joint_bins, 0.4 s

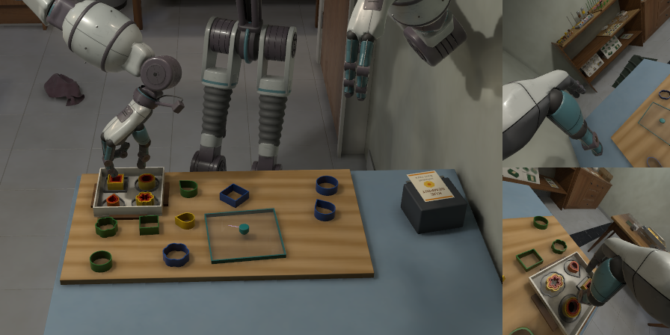R joints 95 33 -111 109 -132 93 -48, 627 -114 882, -4 1 -100, 68 -74 -3, 30, tips 21 23 154, 22 93 155, 9 54 92. L joints 66 48 -12 101 51 -103 17, 714 441 1279, 0 0 -100, -100 0 0, 119, tips 21 13 152, 30 -130 154, 6 -130 154. Torso joints 540. Base. Camera 2160 613 2077, -79 -21 -58, -27 96 1

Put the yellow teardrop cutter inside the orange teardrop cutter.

136 123 117 128 103 81 67 64 128 128 128 128 128 128 128 128 128 128 128 128 128 128 128 128 255 128 128 128 128 128 128 128 128 128 128 128 128 128
